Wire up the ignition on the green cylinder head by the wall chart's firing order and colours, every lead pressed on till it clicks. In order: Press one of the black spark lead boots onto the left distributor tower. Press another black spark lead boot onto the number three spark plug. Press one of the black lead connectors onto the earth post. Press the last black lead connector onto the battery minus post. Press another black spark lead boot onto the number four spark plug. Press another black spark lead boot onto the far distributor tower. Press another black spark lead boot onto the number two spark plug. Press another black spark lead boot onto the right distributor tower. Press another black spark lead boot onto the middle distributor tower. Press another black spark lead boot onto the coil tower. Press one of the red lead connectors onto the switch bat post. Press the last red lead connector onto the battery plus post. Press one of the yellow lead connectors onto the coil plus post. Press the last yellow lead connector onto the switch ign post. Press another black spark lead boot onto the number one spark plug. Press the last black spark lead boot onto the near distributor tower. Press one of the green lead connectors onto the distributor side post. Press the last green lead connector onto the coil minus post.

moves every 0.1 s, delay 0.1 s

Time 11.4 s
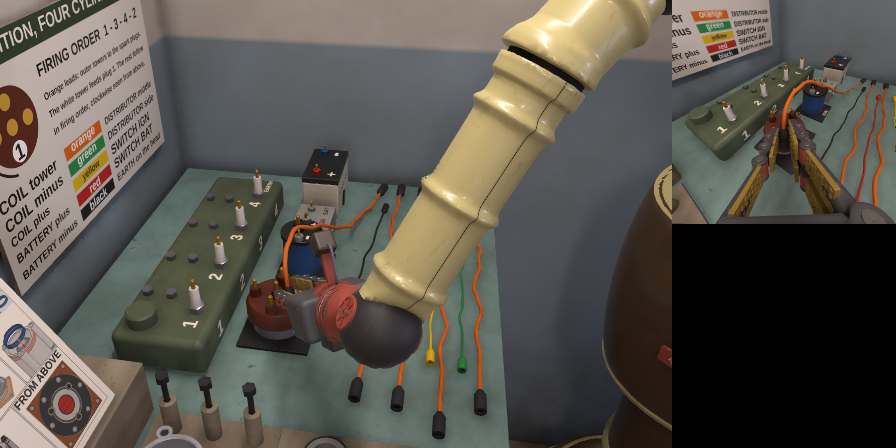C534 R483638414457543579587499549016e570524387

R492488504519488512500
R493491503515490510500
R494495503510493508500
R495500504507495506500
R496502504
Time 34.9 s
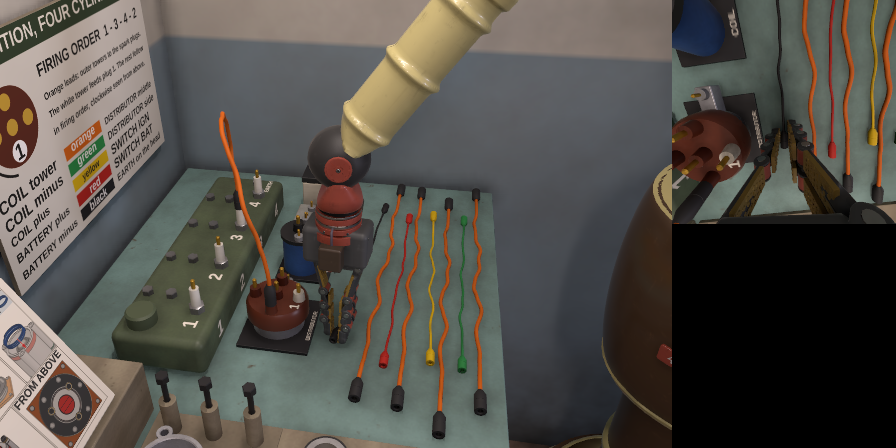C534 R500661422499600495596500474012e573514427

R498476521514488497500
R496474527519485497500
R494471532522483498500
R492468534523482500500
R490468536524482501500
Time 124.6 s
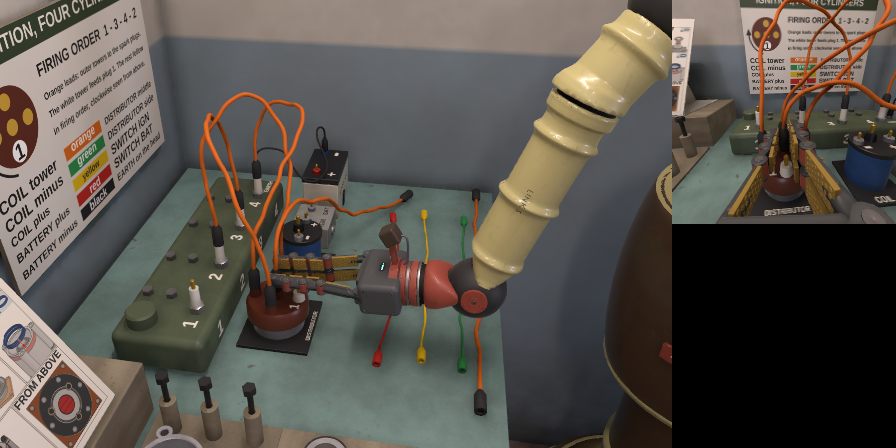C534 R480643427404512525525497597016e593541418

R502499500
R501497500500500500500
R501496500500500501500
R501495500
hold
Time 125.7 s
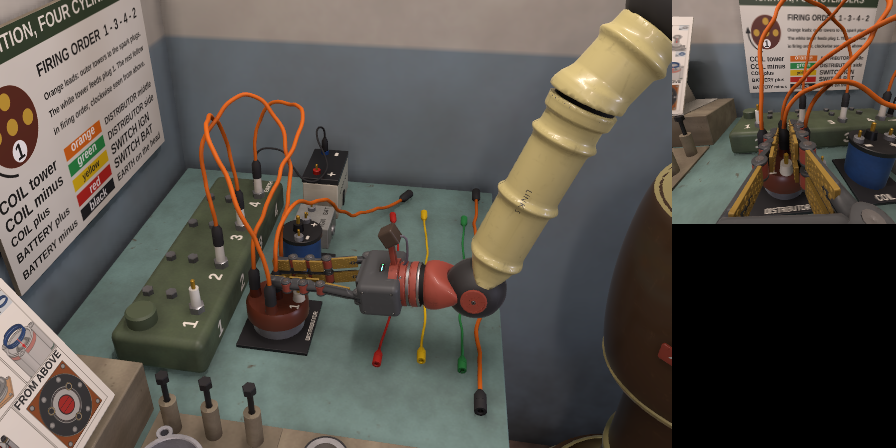C534 R480643428404513525525497597016e593540418

hold
hold
hold
hold
hold
Re494498499
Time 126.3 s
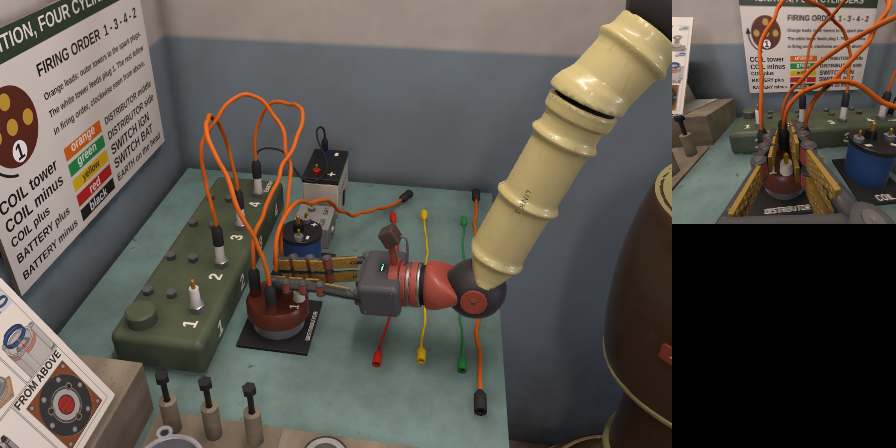C534 R480643428404513525525497597021e593541418

R501498500
R502497500
R507496499
R512494498
R517493500500503498500
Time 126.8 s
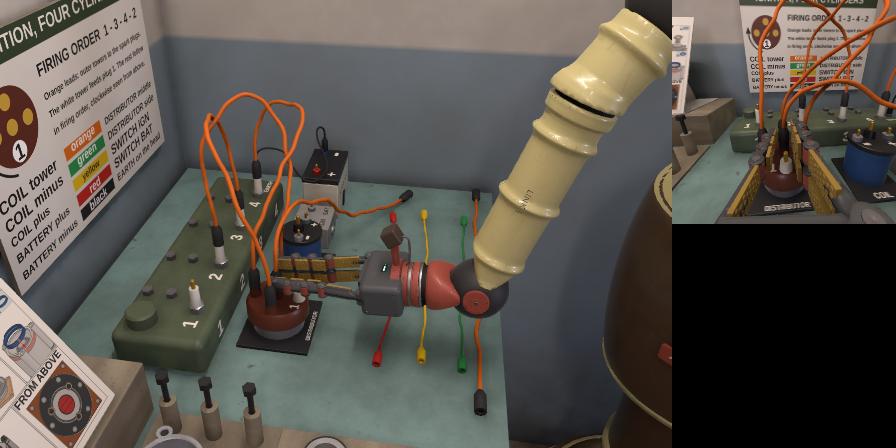C534 R482643427404513525525497597022e593540418

R519491505499507496500
R520490515497515492500
R521490525494524489504
R523491533491532486500
R526494536489537484500
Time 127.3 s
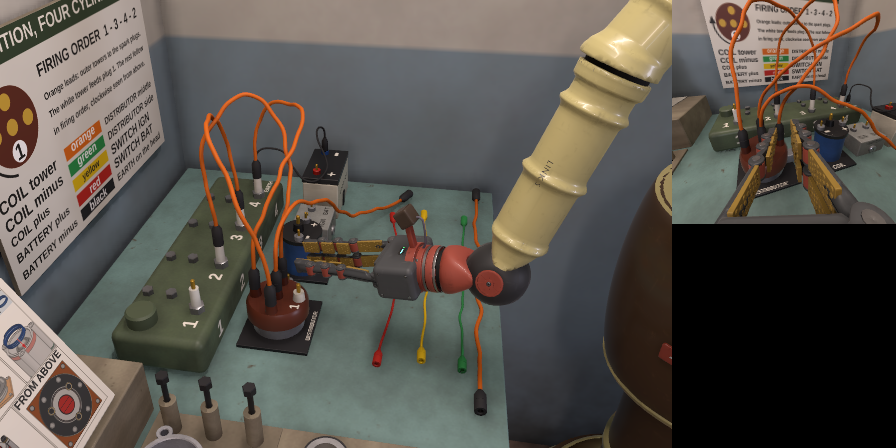C534 R492639435416527547549498587022e597530415

R527497537486540485500
R528501536483542486500
R528503534481543489500
R527504531481543492500
R525506529481544496500
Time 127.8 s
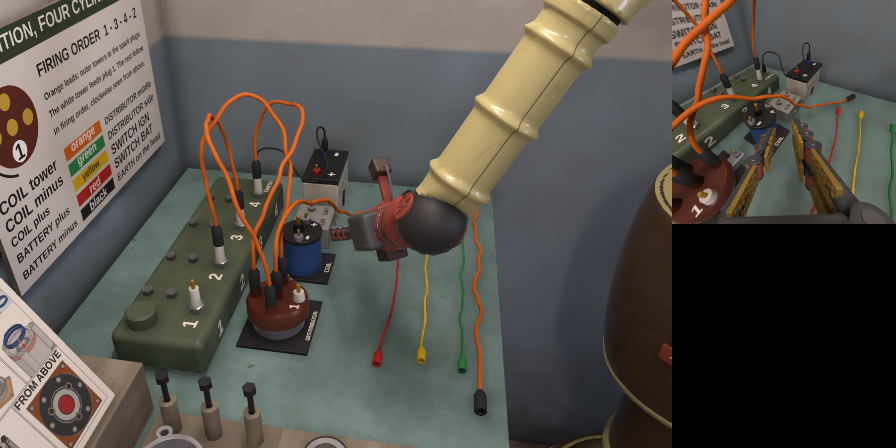C534 R506640454474560576594499533026e590516414

R523506527481544499500
R521505526482544502500
R519504524483545504500
R518503523485545506500
R516503522487545508500
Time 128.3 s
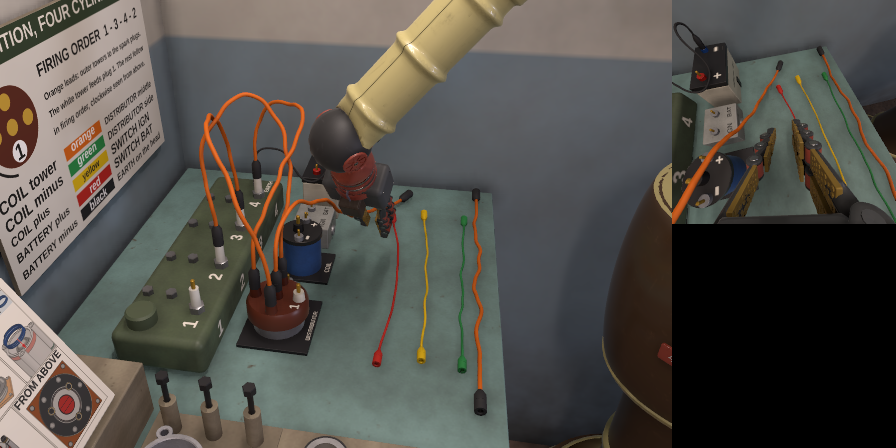C534 R517643467525582551590500456026e578516428

R515503521489546510500
R513502521491546511500
R513502521493546512500
R511501521495546512500
R511501521498546512500
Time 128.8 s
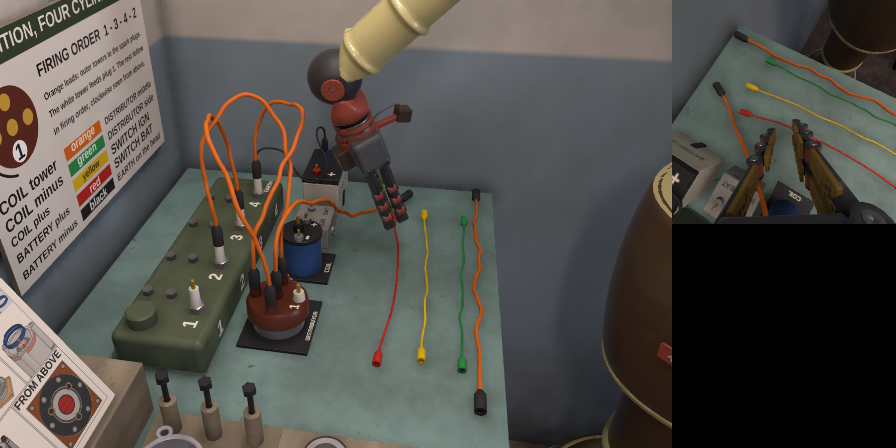C534 R523646478533594510527500404026e579515448

R510501521500546511500
R509501522502546511500
R508501523503546510500
R507501523505546509500
R506501524506546507500
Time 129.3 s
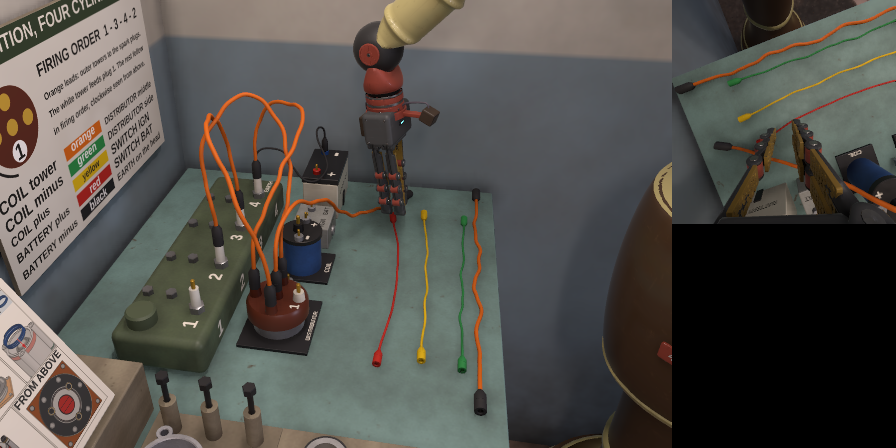C534 R528647490513599491445500416026e589510460

R506501525507547506500
R506502526507547504500
R506502526508547503500
R506502527508546502500
R506502526508545500500
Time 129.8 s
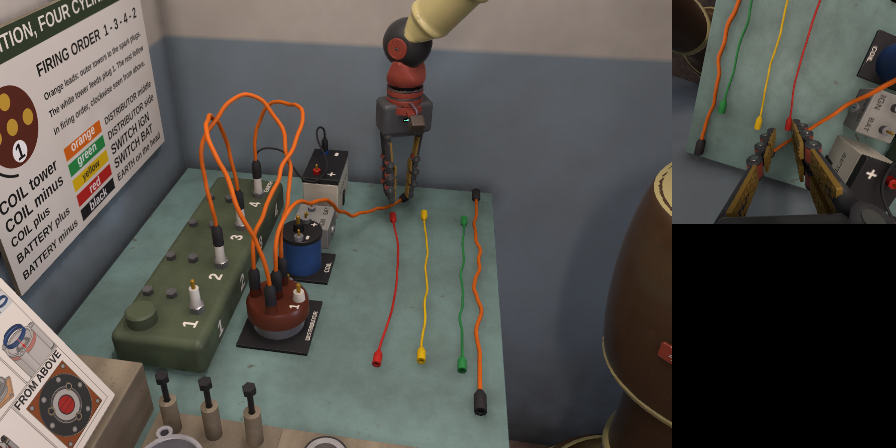C534 R530649503500600500401500488026e596508464

R506502526507542499500
R505503523506536499500
R504503519505529498500
R503502514504522498500
R503504510503515499500
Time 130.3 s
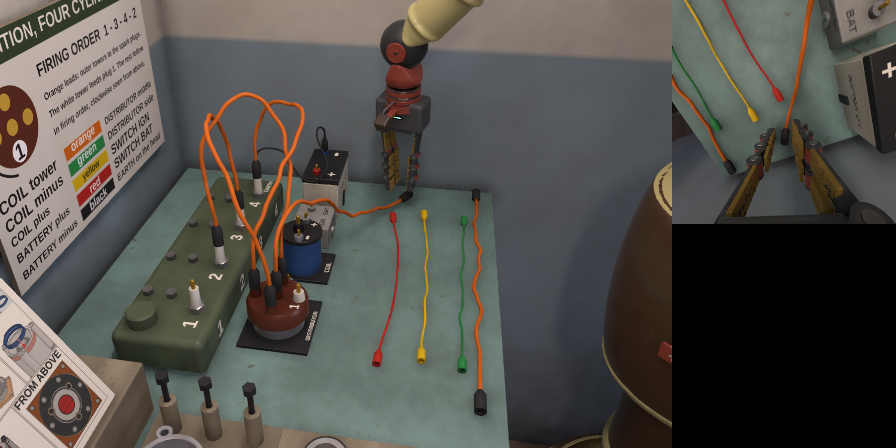C534 R532651516506599508414501552026e594511467

R503505505502508500500
R503505502
R502503500
Re489496505
R501499500
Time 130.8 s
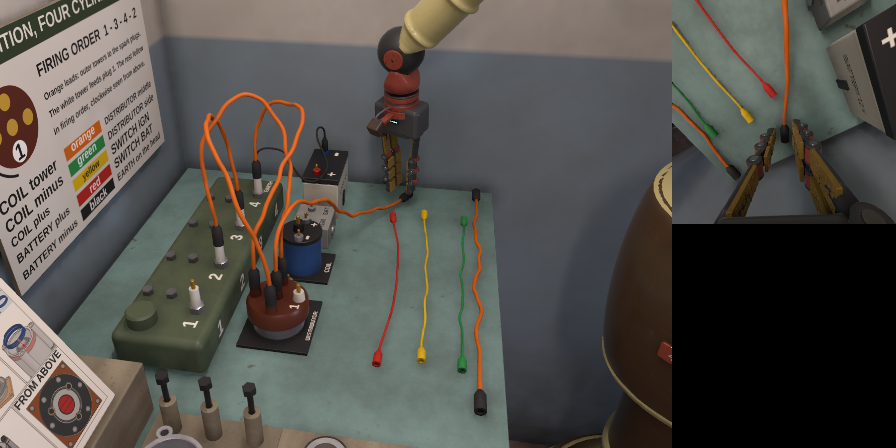C534 R533654518507599510420500560026e593514469

R501498500500500500500
hold
hold
R502505500
R503512501
R503516501
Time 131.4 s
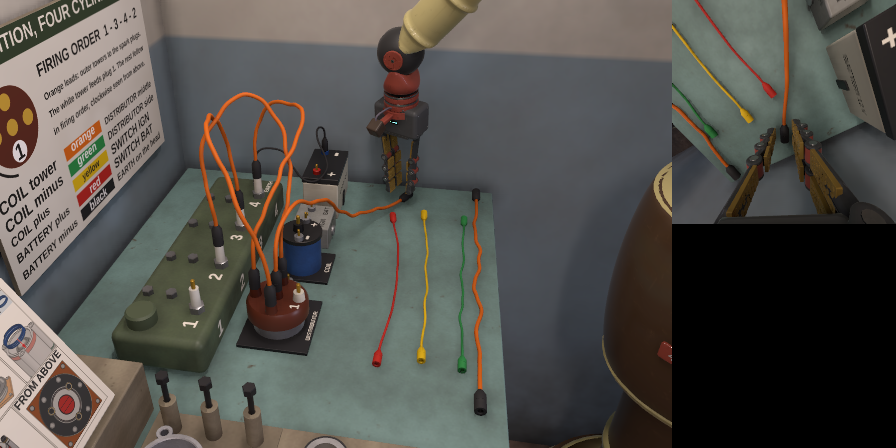C534 R533655518507599510420500560026e591513470

R502514502
R502510501
R502505501
R502501500
hold
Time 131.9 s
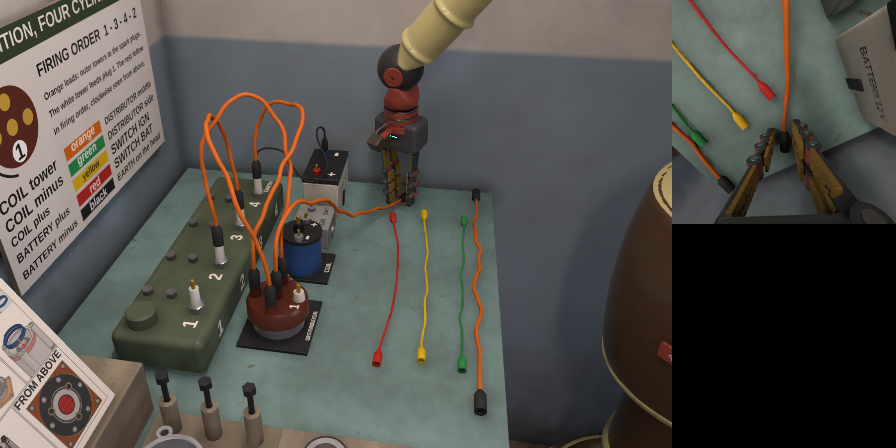C534 R533662518508599510420500560026e590518471

hold
R502500500500500500483
hold
hold
Re493501504
hold
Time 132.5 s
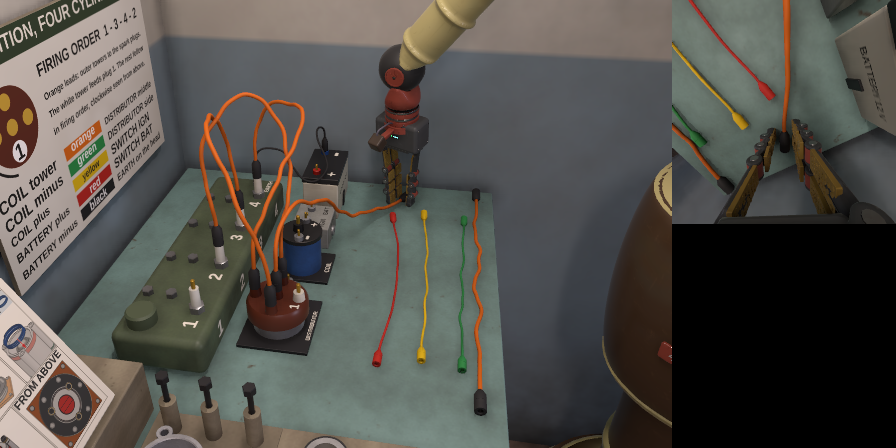C534 R533662518507599510420500560026e590518472

hold
hold
hold
hold
hold
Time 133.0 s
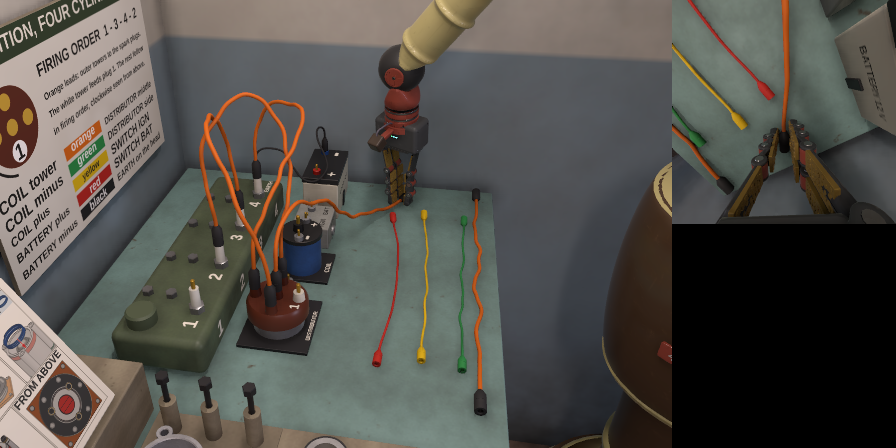C534 R533662519507599510420500560016e589517472

hold
hold
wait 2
R502495499
R501490498
R495486494497500503500
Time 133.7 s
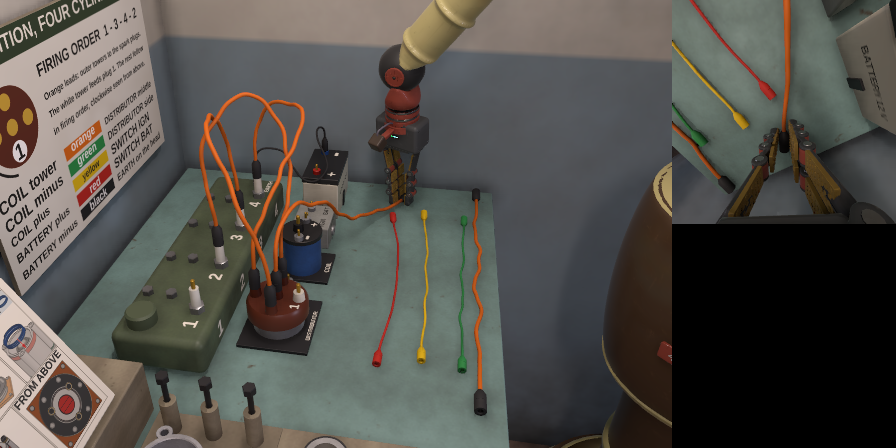C534 R534662518507599510420500560016e589517472

R490486487492500505500
R483487478487500509500
R477487471483501512500
R474486466480501515500
R472483463479500516500
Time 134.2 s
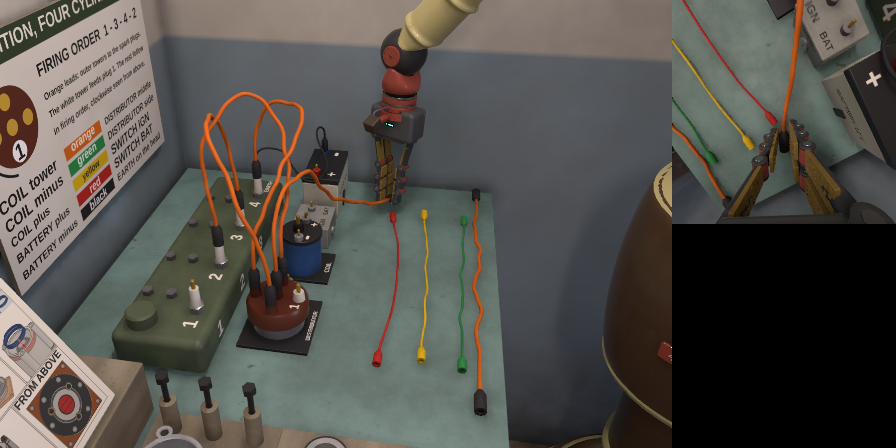C534 R525656508494599491421501561016e591513472

R471481463478500517500
R472480463478500517500
R472478464477500517500
R473477466477500517500
R474476467477500518500
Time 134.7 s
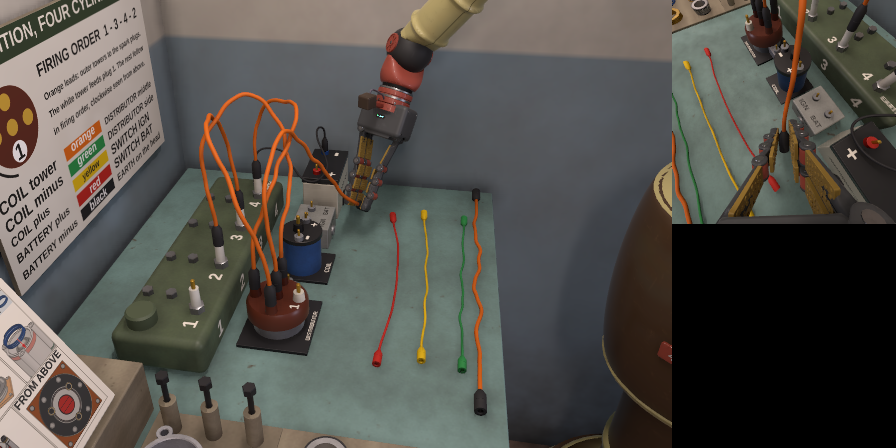C534 R510646489467583455421501561016e593515474

R475476467477500519500
R475475468477500519500
R476477468477500518500
R477477473478500518500
R479479480480500517500
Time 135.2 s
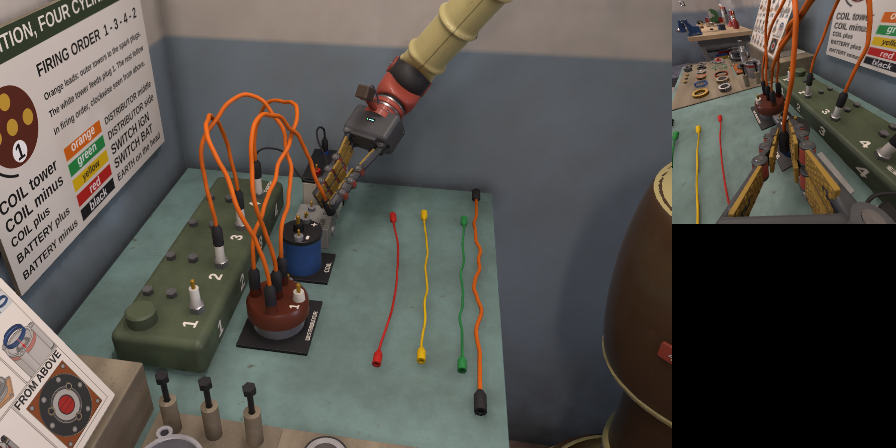C534 R496635472447546429420500560016e591525477

R482483490483500514500
R485487497486499511500
R488493501490499508500
R492499501493499505500
R496502499496500503500
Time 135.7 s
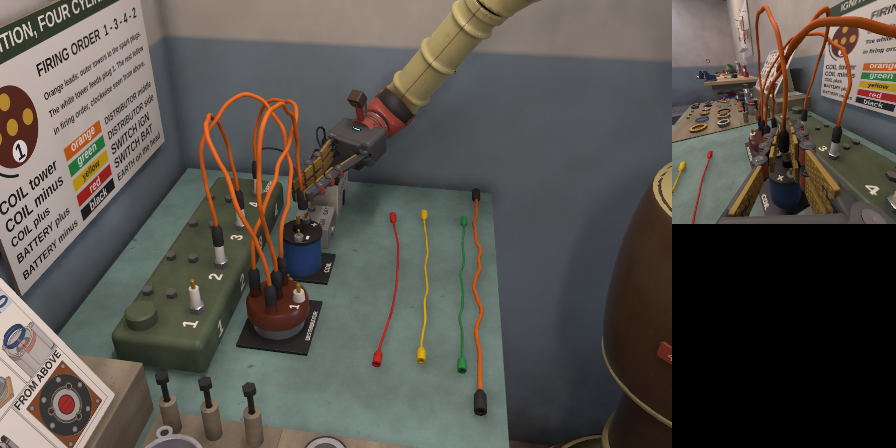C534 R487629469442516421419499559016e584539481

R498502497
R500501497
hold
hold
R501498500
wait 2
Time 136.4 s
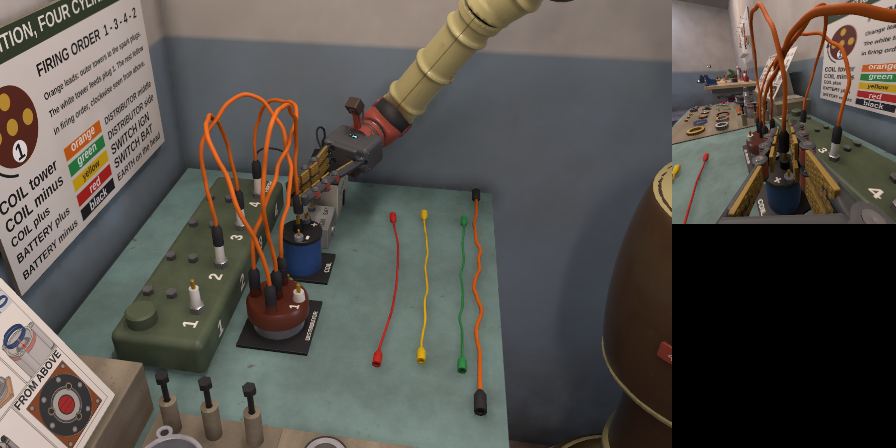C534 R485631468441513420419499559016e583543482

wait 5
R501501499500500501500
R501503499500500502500
R502504499
R502504500
R502504500
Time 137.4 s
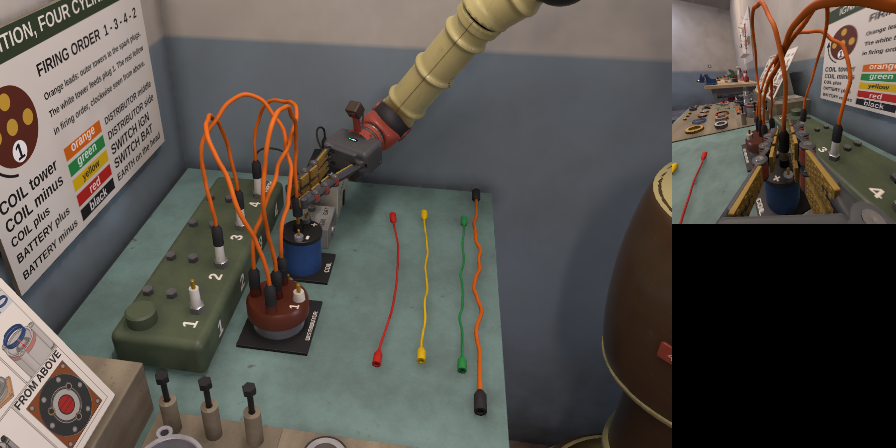C534 R485633468441512420419498559016e582545482

R502504499
R502506499
R503508499501500499500
R503508499
R504510499502500498500
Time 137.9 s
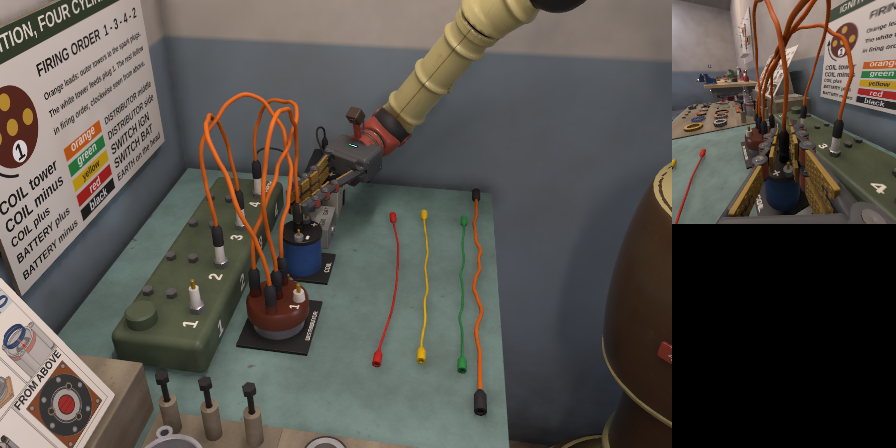C534 R485635468441512420419497559016e582547482

hold
hold
R503502499500500499500
R502499500
R501497500499500500500
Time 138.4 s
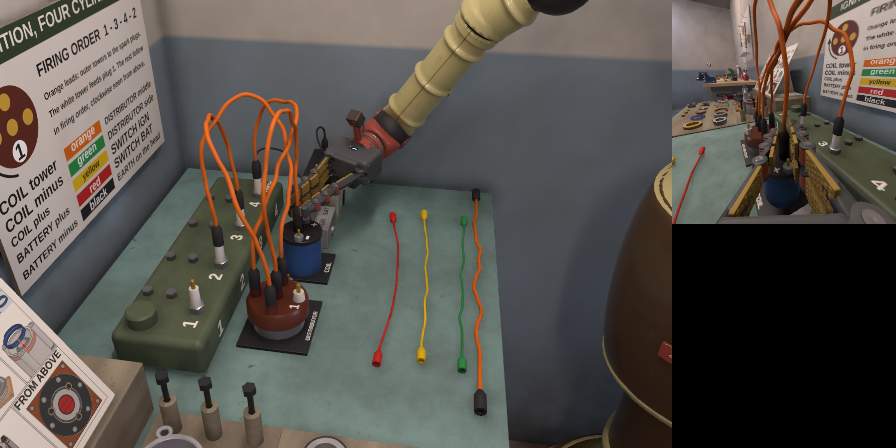C534 R485636468441512420420497559016e581548483

R501496500
hold
hold
R501498500500500500500
R502499500500500500510
R502500500501500500506
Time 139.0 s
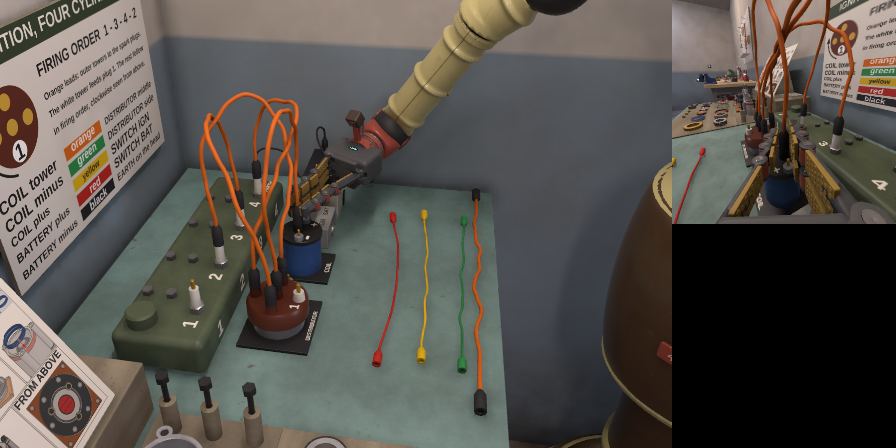C534 R485636468441512420419498559016e581548483

hold
R502500500500500500500
hold
hold
R502497500
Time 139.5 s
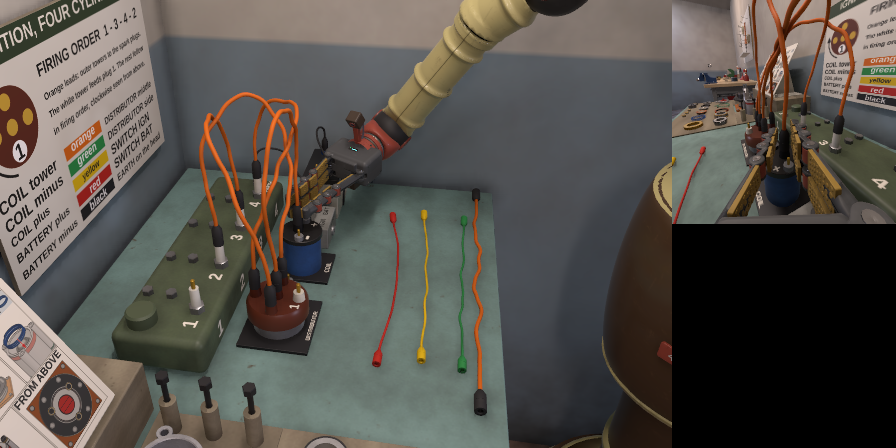C534 R485637468441512420419498559022e581548483

R505496503
R508494507
R511493510502501499500e508494502
R513492509505502496500e512486499
R516493504510504491500
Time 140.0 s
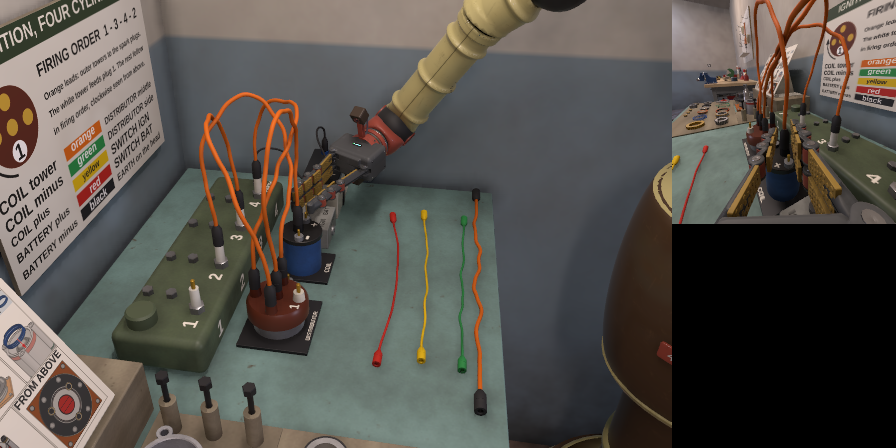C534 R488636470440513421420497560022e584546484

R519496501516503487500
R526505504523497482500
R532512513527490479500
R535517522531485479500
R537521526533482479500
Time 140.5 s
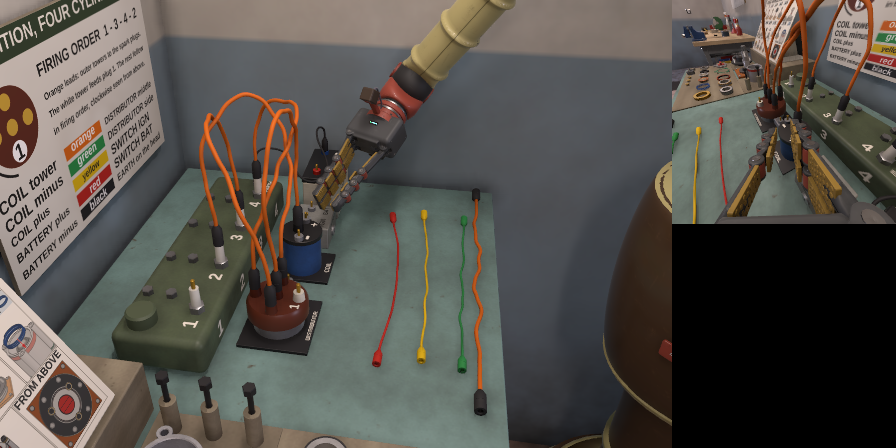C534 R501638475454557432417499555022e592522477

R537521528535480481500
R537520529536480484500
R534516529536480488500
R531512529533480491500
R525507526528482494500
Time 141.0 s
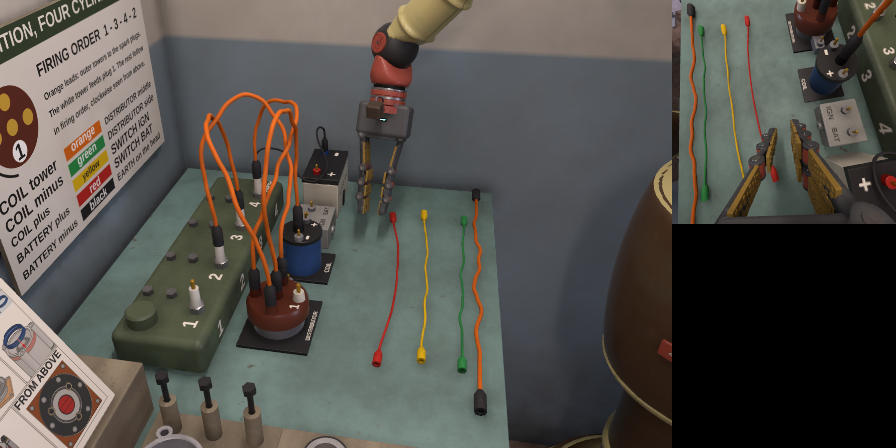C534 R518648488490594467404499527022e591512469

R519505521523484496500e503495484
R513505515517488498500e502499487
R509506509511492499500e499503492
R505506505506496499500e497504497
R502506502e495505500
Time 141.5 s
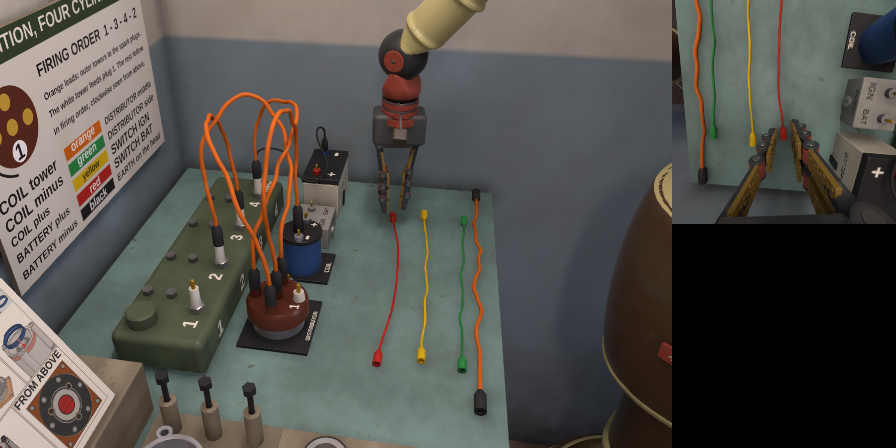C534 R527652498500600501400500502022e593509462

Re496505501
R501500500
hold
hold
hold
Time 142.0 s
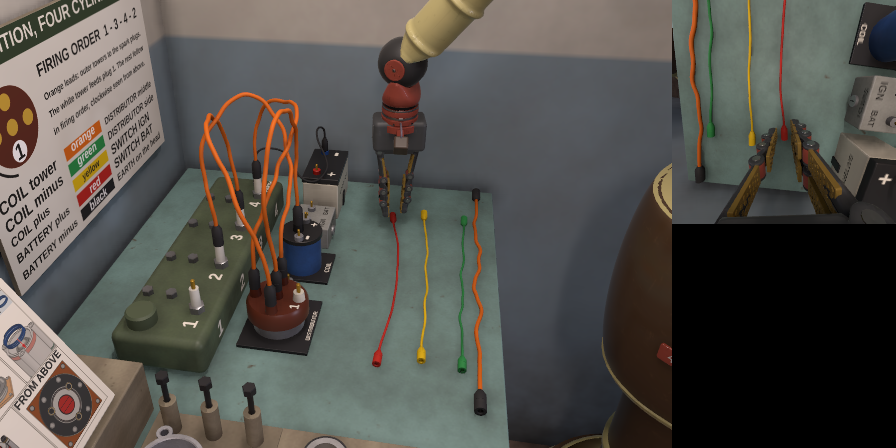C534 R528655498501600503400501501022e592510462

hold
R501505501500500501500
R501511502
R502515501
R501514500
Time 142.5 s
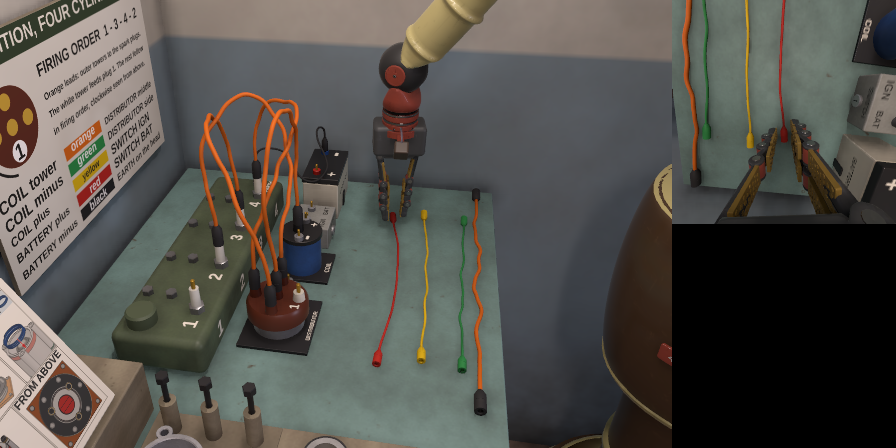C534 R527658499500600503400500501022e592512463

R501511500
R502506500
R502502500
hold
hold
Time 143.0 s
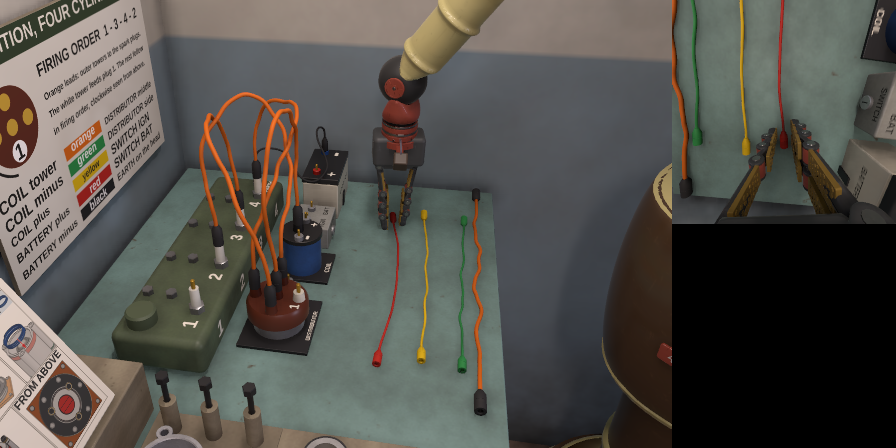C534 R527663499500600503400500501022e590515464

R501499500500500500486
hold
hold
hold
hold
hold
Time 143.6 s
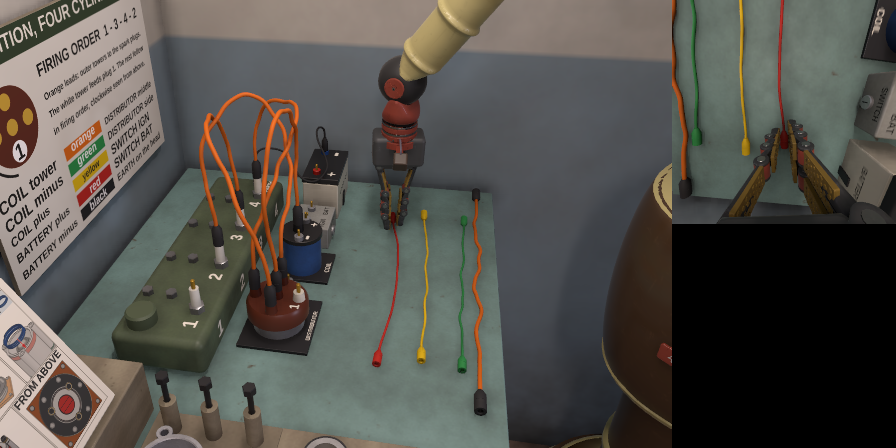C534 R527663499500600503400500501012e590515464

hold
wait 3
R502493500
R501489499499501500500
R499488497496505500500
R498491494492509500500
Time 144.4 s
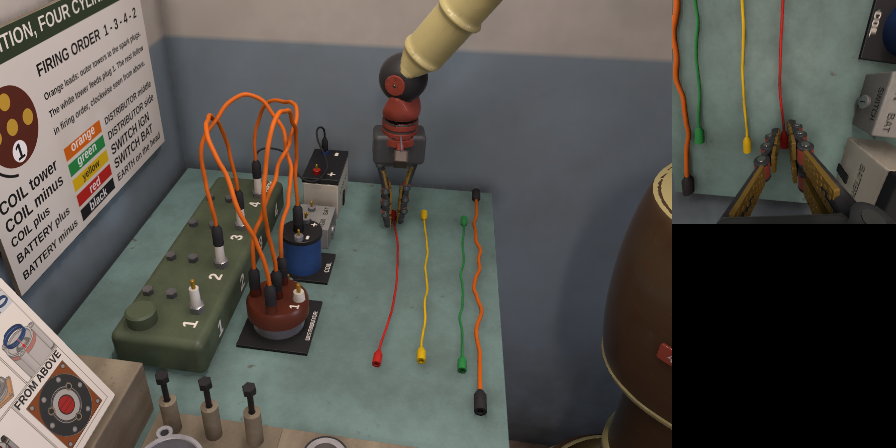C534 R527661499499600503400499501012e591514463

R495493492487514501500
R493494490484518503500
R492494489481521505500
R490493488480522507500
R488492489480523509500
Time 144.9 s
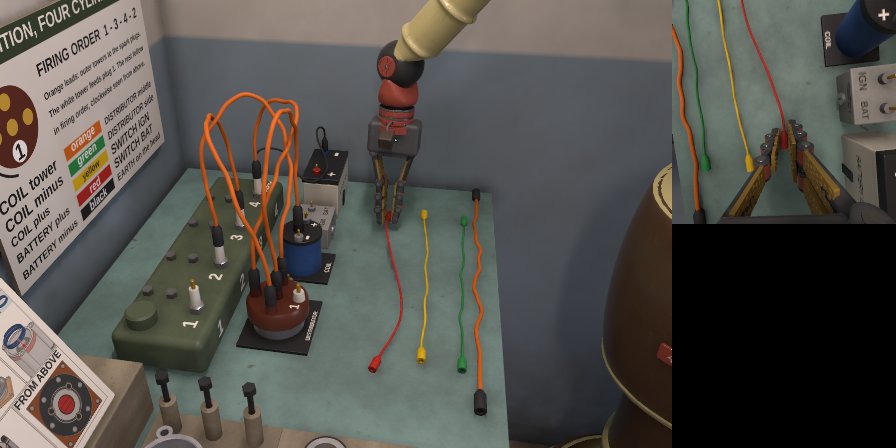C534 R524658495494598481404500528012e591515469

R486491490481523510500
R485490491481523512500
R484489493482522513500
R484488494483522515500
R482487496484522516500
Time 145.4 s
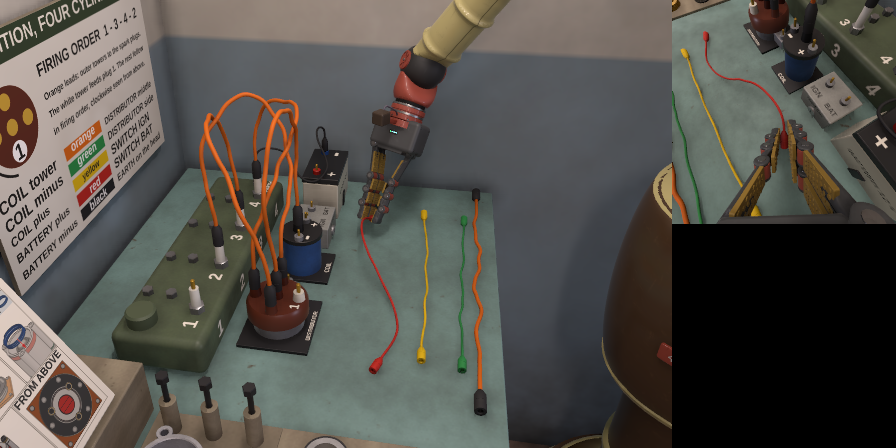C534 R515653489461581457426500567012e597519476

R482488497486522518500
R482488499488522519500
R483488500489522520500
R483488502490522521500
R483489503492522522500
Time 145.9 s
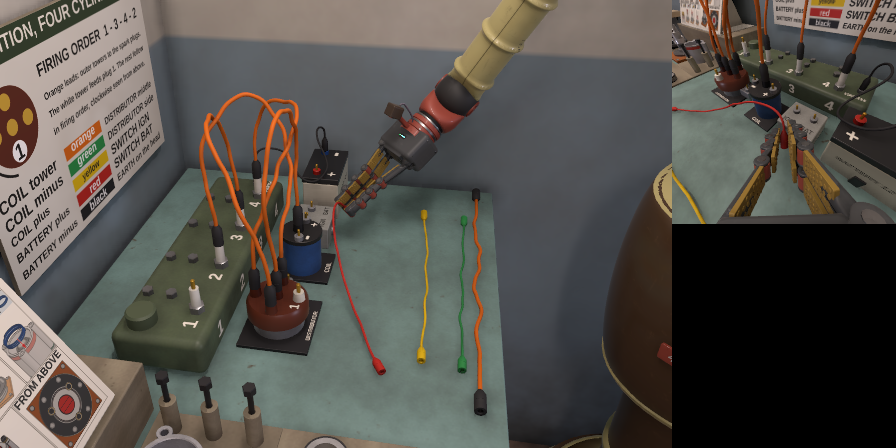C534 R506648488426556462454500589012e603524475

R484489505494522522500e496523491
R485489508496522522500e487521495
R487490509498520521500e481522497
R490493509499517517500e482523495
R492495508500514514500
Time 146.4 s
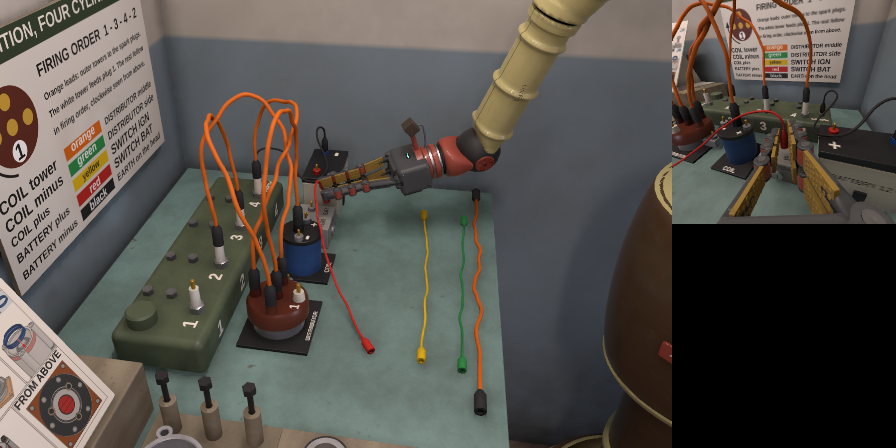C534 R496643491402520490490498599012e600535471

R493497505500511510500
R494499503500508507500
R495502502500504504500
R497503501
R499502500
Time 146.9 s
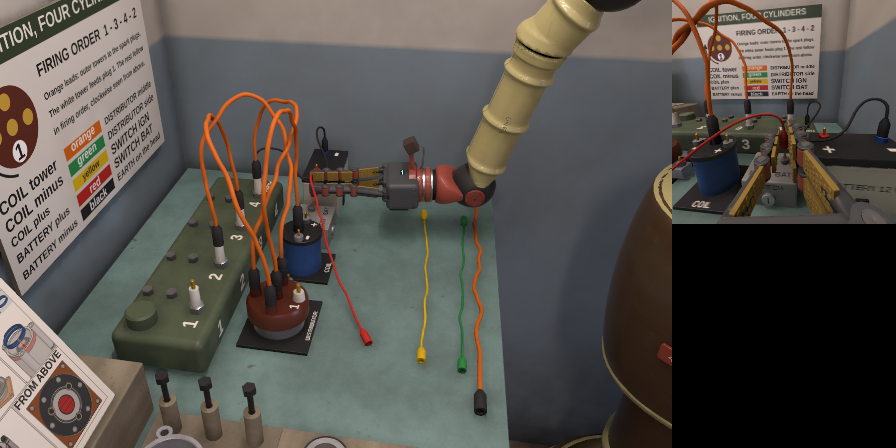C534 R492643494400504507507498600012e594543468

hold
hold
hold
hold
hold
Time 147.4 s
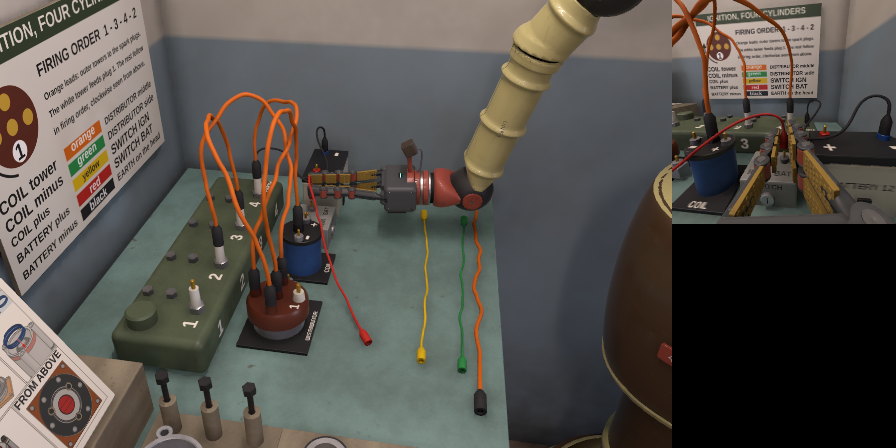C534 R491644494400504508507498600012e594545468

R501498500
hold
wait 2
R502500500501500501500
R502503500501500502500
R502505499
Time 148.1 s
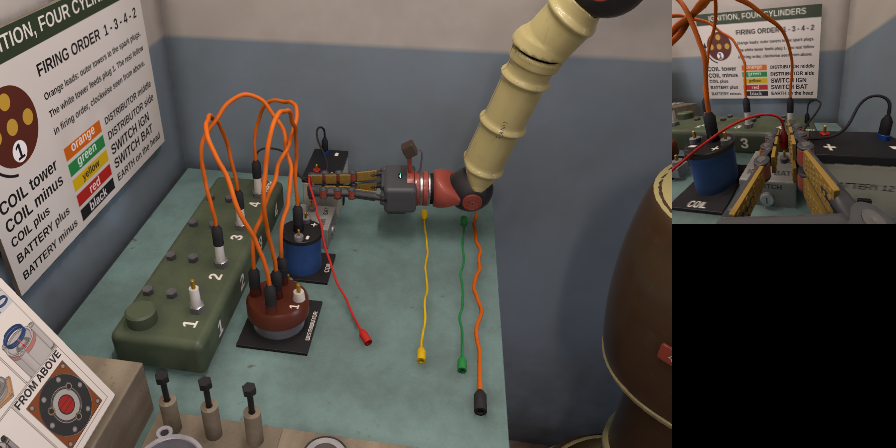C534 R491645494400503507507497600012e594545468

R501504499
R501503499
R502503499
hold
hold
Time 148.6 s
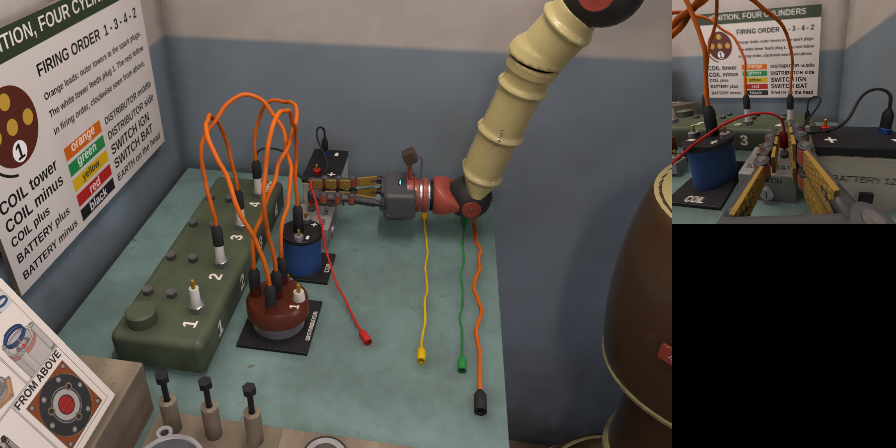C534 R491647494400501508508497600012e593548468

R502501500
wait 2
R502503499
R503506499500500498500
R503508499
R504509499
R504509499499500497500
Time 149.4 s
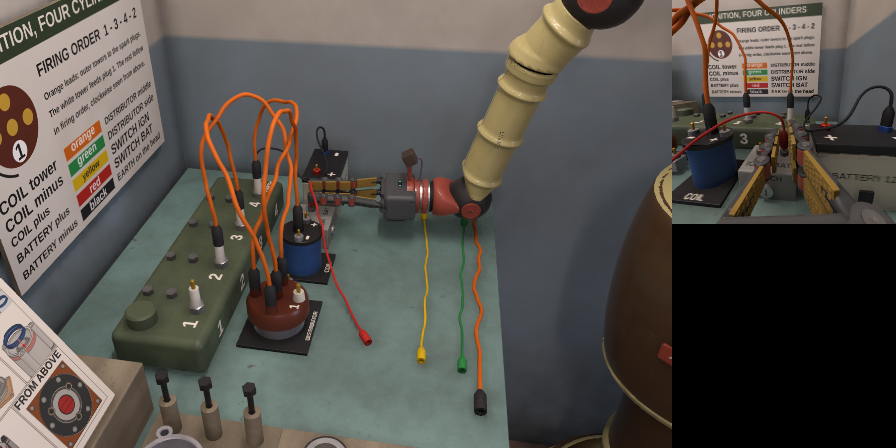C534 R491648494400501507507497600012e592549469

R504508499499500497500
R503502499500500499500
R502498499500500500500
R501496500
R501495500500500501500
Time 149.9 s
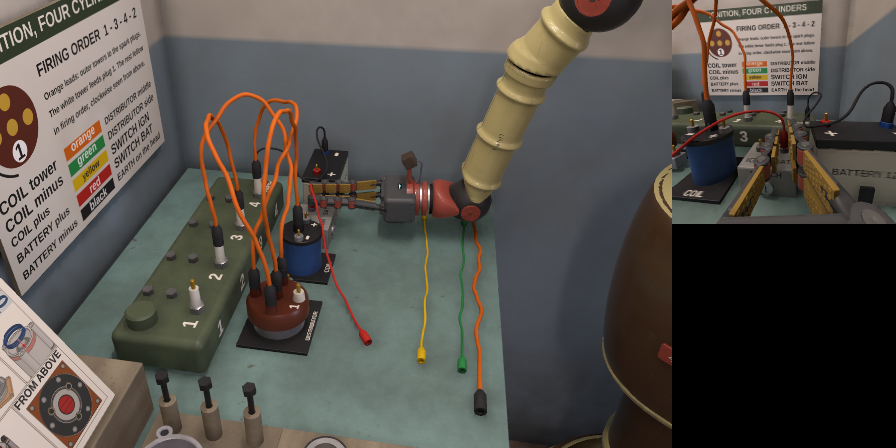C534 R491649494400502507507497600012e592550469

hold
hold
R501497500
R502499500500500500510
R502499500500500500506
